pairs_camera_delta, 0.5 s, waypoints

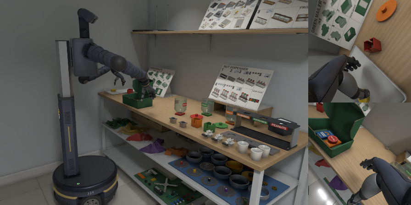R -61 -27 1802, -13 93 33, 55 -21 81, 96, tips 15 -12 123, 21 106 124, 4 106 126, -12 107 122, -28 103 103. L -368 -190 2485, -24 83 50, -91 -2 -41, 71, tips 15 -4 124, 21 -90 125, 4 -90 125, -12 -91 122, -27 -89 109. Base. Camera 1354, 2 -96 -26

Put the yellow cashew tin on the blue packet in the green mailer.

R: position x=+0 y=+0 z=+0 thumb thumb_x=+0 thumb_y=+0 thumb_z=+0 index index_x=+0 index_y=+0 index_z=+0 middle middle_x=+0 middle_y=+0 middle_z=+0 ring ring_x=+0 ring_y=+0 ring_z=+0 little little_x=+0 little_y=+2 little_z=-1 | L: position x=-73 y=-17 z=+84 rotation rx=-1.6 ry=-3.8 rz=-8.6 grip=-1 thumb thumb_x=+0 thumb_y=+0 thumb_z=+0 index index_x=+0 index_y=+0 index_z=+0 middle middle_x=+0 middle_y=+0 middle_z=+0 ring ring_x=+0 ring_y=+0 ring_z=+0 little little_x=-1 little_y=-3 little_z=-1 | base forward=+0 left=+0 turn_left=+0.0
